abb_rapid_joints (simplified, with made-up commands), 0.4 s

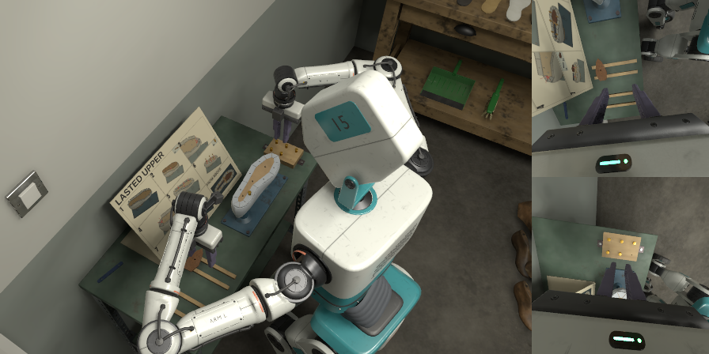R joints 104 41 -97 96 -80 91 -50, 482 -197 134, 1 0 -100, -97 -25 -1, 21. L joints 105 74 -85 131 106 -101 -17, 320 293 167, 0 -1 -100, -97 -25 0, 56. Torso joints 305. Base. Camera -216 607 1359, 41 -43 -81, -71 -70 1
T_ROB_R: MoveAbsJ [103.7,41.0,-97.2,96.2,-79.8,90.6,-50.1], v10, fine, tool0;
T_ROB_R: g_MoveTo 21.2;
T_ROB_L: MoveAbsJ [105.4,74.2,-85.3,130.7,106.2,-101.4,-16.8], v10, fine, tool0;
T_ROB_L: g_MoveTo 55.6;
Set_torso [304.9];
Set_base [0.0,0.0,0.0];

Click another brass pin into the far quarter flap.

T_ROB_R: MoveAbsJ [96.7,42.5,-100.0,96.4,-86.0,83.8,-51.5], v200, fine, tool0;
